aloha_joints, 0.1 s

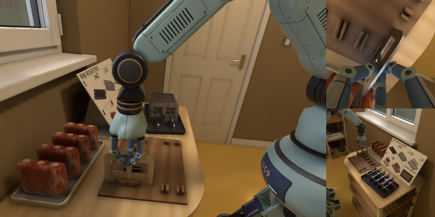R joints -8 36 93 -1 43 -82, 522 74 106, 0 0 -100, 0 100 0, 0, tips 0 -10 146, 5 3 145, -5 3 145. Torso joints 277. Base. Camera 445 455 435, -1 -92 -40, -99 -4 10
[-0.135, 0.635, 1.623, -0.023, 0.746, -1.423, 0.00, 0.000, -0.010, 0.146, 0.005, 0.003, 0.145, -0.005, 0.003, 0.145, 0.277, 0.000, 0.000, 0.000]

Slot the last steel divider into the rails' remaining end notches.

[-0.134, 0.604, 1.621, -0.022, 0.779, -1.425, 0.24, 0.000, 0.016, 0.127, -0.026, -0.015, 0.115, 0.026, -0.014, 0.115, 0.277, 0.000, 0.000, 0.000]
